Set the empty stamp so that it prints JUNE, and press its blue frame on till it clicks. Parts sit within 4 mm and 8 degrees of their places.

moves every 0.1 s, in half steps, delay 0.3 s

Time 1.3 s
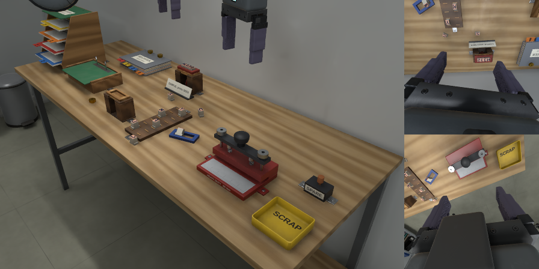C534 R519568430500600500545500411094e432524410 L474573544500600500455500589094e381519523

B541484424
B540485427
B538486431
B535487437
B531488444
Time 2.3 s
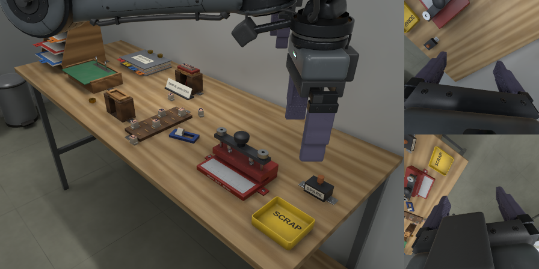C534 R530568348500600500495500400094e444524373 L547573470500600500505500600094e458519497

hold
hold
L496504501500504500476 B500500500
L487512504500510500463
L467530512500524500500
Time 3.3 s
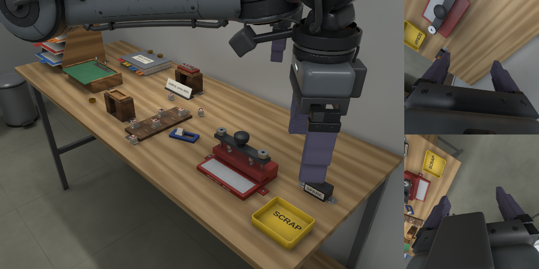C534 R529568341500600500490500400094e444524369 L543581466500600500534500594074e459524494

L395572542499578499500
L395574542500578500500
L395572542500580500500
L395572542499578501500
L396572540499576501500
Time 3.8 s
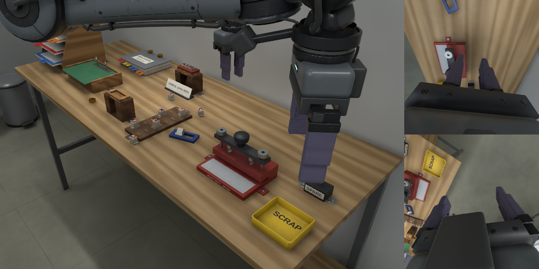C534 R528568341500600500490500400094e445524369 L514601477501600500589499546033e433533506

L402572537499574499500
L418572533499562499500
L436572526499548501500
L463572514499528501500
L484570507500512500500
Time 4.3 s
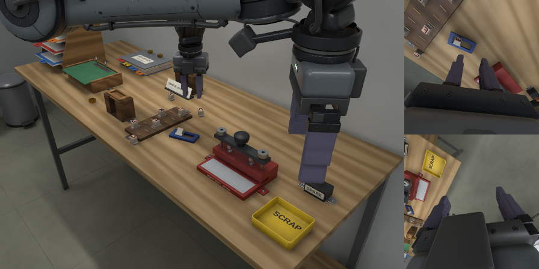C534 R528568341500600500490500400094e445524369 L486622489501600499597499474033e418531529

L494562503500504500500
L499550501
L500532500500500500500
L501516499
L501506499
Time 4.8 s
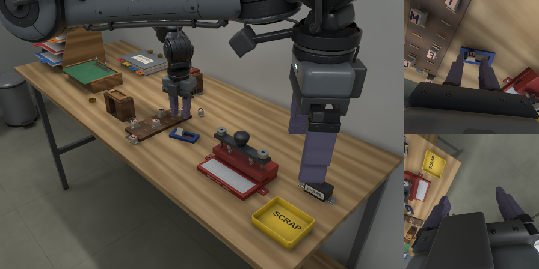C534 R529568341500600500490500400094e444524369 L478641492500600498590499456033e424529536

hold
L500500500
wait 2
L499510499
L499520499501500499500
L500528497
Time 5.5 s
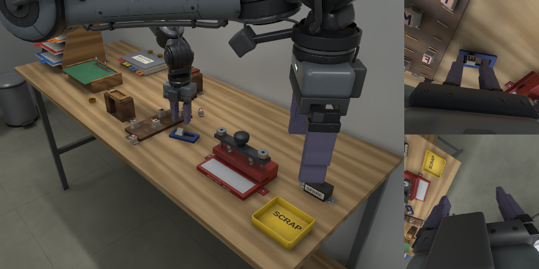C534 R528568341500600500490500400094e444524369 L478644492500600498590499456033e426530534

L501532499
L501526499
L500518500
hold
hold
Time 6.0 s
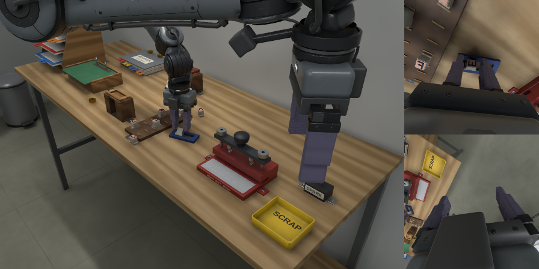C534 R529568341500600500490500400094e444524369 L478651491500600499590499456033e429531530

hold
L500500500500500500467
hold
hold
hold
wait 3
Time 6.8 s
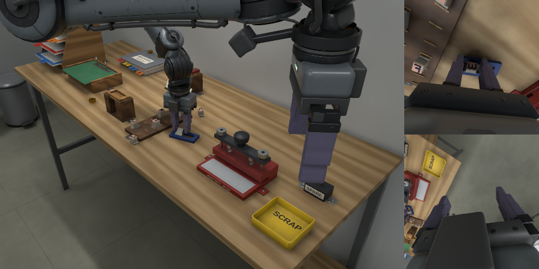C534 R528568341500600500490500400094e444524369 L478652491501600499590499456033e430531528

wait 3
L500490500
L500474500
L496448504503498500500
L487422510507492499500e446488545
L466410525514480494500e426482553
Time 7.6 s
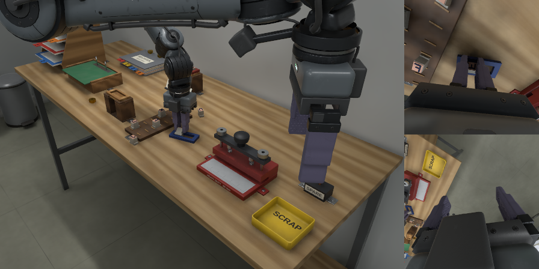C534 R529568341500600500490500400094e444524369 L478651491501600499590499456019e430531529

L443412542523468492500
L419434560534454492500
L399462571542442495500
L386482575548436498500
L382492580551434503500
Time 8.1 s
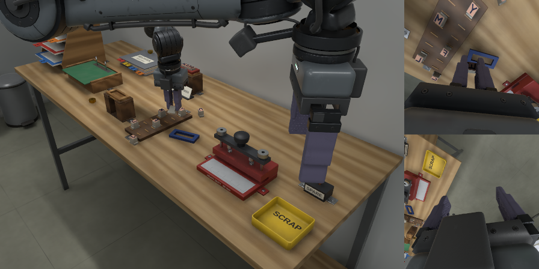C534 R528568341500600500490500400094e445524369 L471631496504599510595499469019e414526542

L378494581549434510500
L375494575548434517500
L381494567544440519500
L396494557537446520500
L423502542525460517500
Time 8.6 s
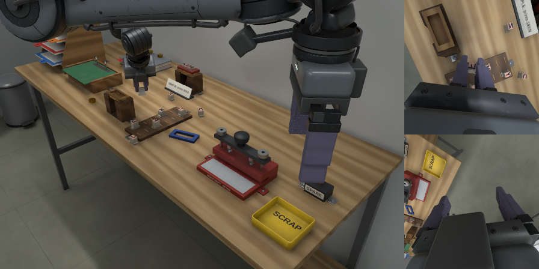C534 R529568341500600500490500400094e444524369 L441625517485586549596500528019e407522549

L450510524515476513500
L476516510508488506500
L493516504
L500510500500498500500
L500504500
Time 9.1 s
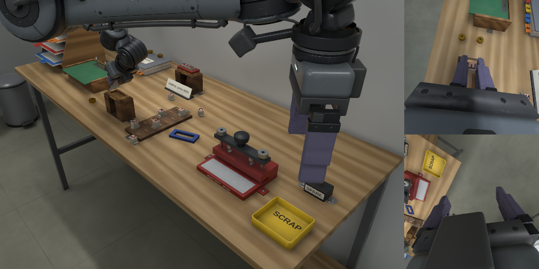C534 R528568341500600500490500400094e444524369 L416625531449564557575500566019e398524540

hold
hold
L500504500
L500510500
L500512500
L501510499
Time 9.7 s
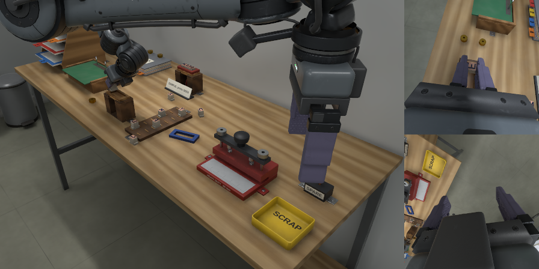C534 R528568341500600500490500400094e444524369 L415627531448563557574500568019e398525538

L500510500
L499508501
L500506503
L499504504
hold
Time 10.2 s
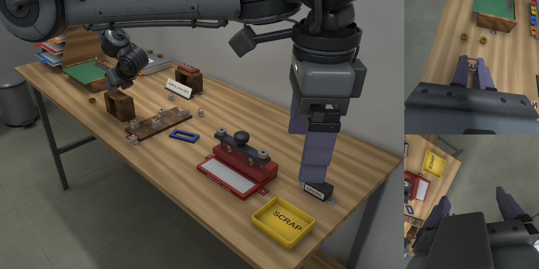C534 R529568341500600500490500400094e444524369 L415630532448563557574500568019e399526536

hold
hold
L499500501501500501512
hold
hold
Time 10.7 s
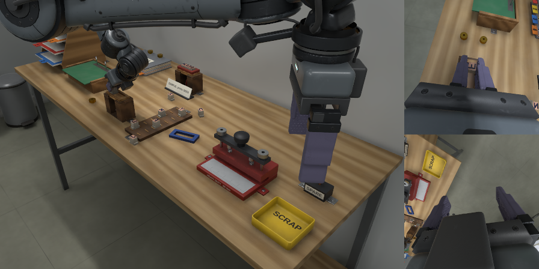C534 R529568341500600500490500400094e444524369 L415631532448564557574500568019e399526536

hold
hold
hold
hold
hold
L500488500
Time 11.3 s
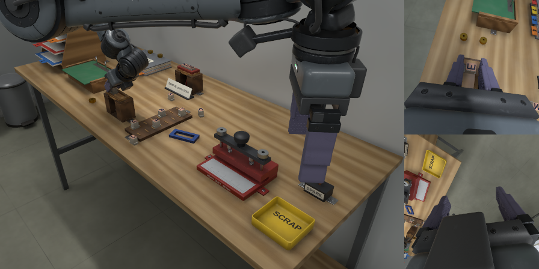C534 R528568341500600500490500400094e444524369 L415631532447563557574500568031e399526535

L501474499499502499503
L504462504499506499500
L513460507496512496500
L534476517487528490500
L556496529477550486500
L582512540465572484500
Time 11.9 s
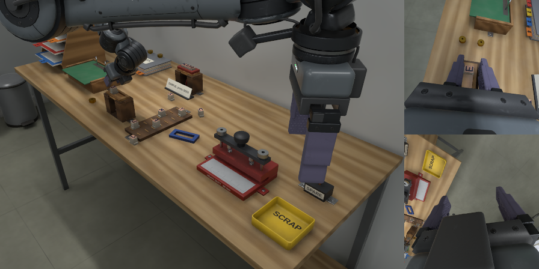C534 R528568341500600500490500400094e444524369 L416625532450564558576500565034e398524540

L600522545455586485500
L604536543448594492500
L603548539445598501500e543446567
L599556538445598512500e552464544
L589558536450592521500
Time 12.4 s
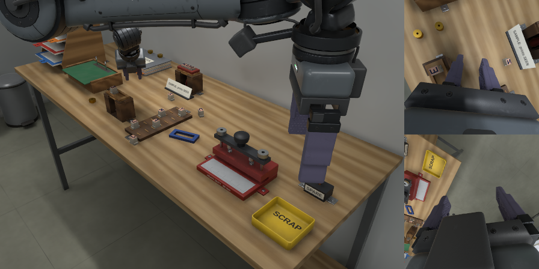C534 R528568341500600500490500400094e444524369 L436626542495586551600501508034e405513561

L573552532460578522500
L552542524472560520500
L530528513483536514500
L517512506493516507500
L504504501497506503500
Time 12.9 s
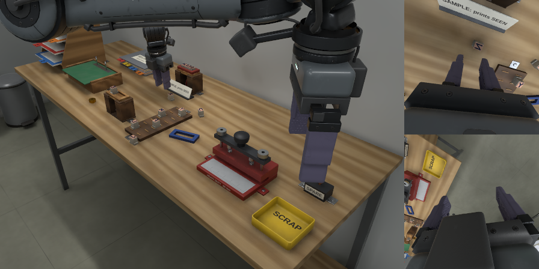C534 R529568341500600500490500400094e444524369 L460641551505600506572500431034e422506571

hold
hold
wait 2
L500510500
L501522499
L501530499
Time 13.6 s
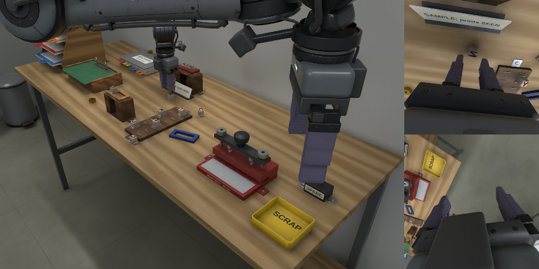C534 R528568341500600500490500400094e444524369 L463644552500600500563500422034e428508568

L501534499
L500528500
L500518500
L501508501
hold
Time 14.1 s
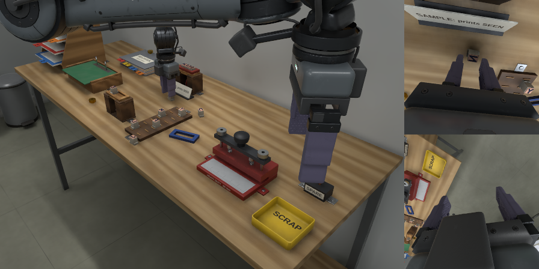C534 R529568341500600500490500400094e444524369 L463650552500600500563500422034e430513563

hold
L499500501500500500466
hold
L500500500
hold
hold
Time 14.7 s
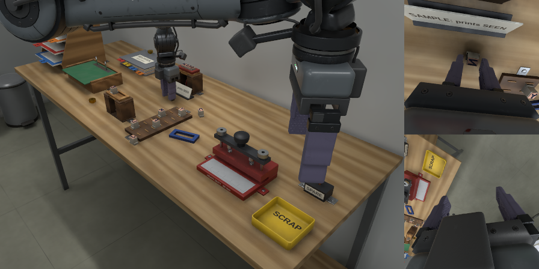C534 R528568341500600500490500400094e444524369 L463653552500600500563500422034e431515560

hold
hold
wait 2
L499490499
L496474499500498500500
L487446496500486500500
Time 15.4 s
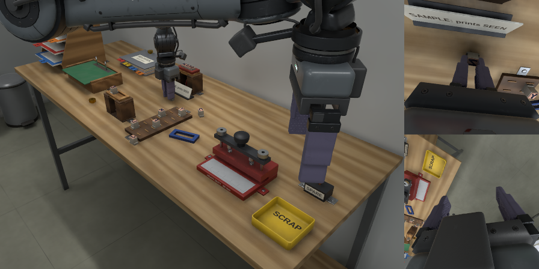C534 R529568341500600500490500400094e444524369 L463653552500600500563500422019e431515560

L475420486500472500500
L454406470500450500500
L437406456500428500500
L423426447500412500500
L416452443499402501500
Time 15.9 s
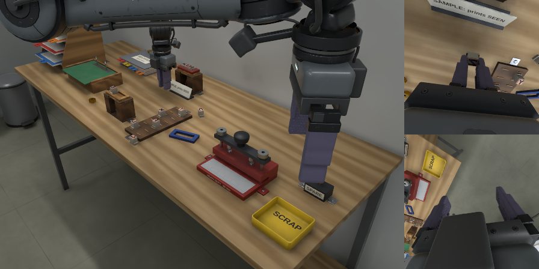C534 R529568341500600500490500400094e445524369 L459638550500600500575500433020e425506570

L411476438499400501500
L413494440500402500500
L420502444500408500500
L430504451500418500500
L448516464500442500500
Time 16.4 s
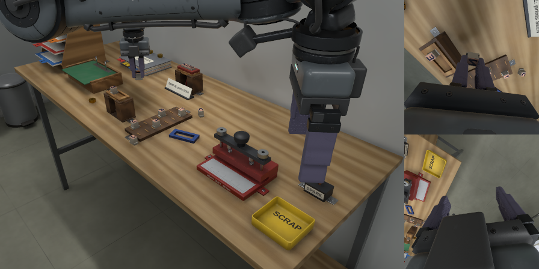C534 R529568341500600500490500400094e445524369 L437624535500600500599500515019e409495578

L466528477501464499500
L486528489501482499500
L494520497500494500500
L501510501
L500504500
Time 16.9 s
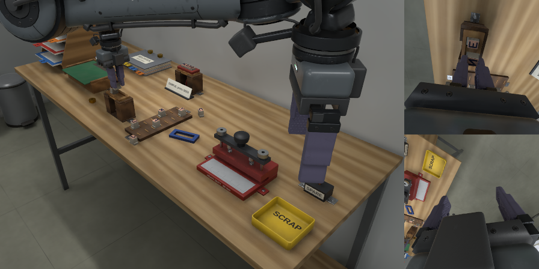C534 R528568341500600500490500400094e444524369 L422628525500600500574500567019e392499570

hold
L500500500
hold
hold
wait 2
L501500501
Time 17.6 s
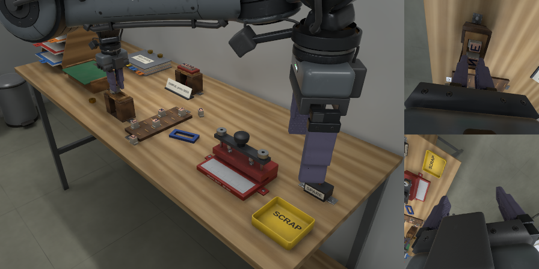C534 R528568341500600500490500400094e444524369 L422630525500600500574500568019e392501568

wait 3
L499502501
L497504503
L497504503
L499506501
L500508500
L500510500
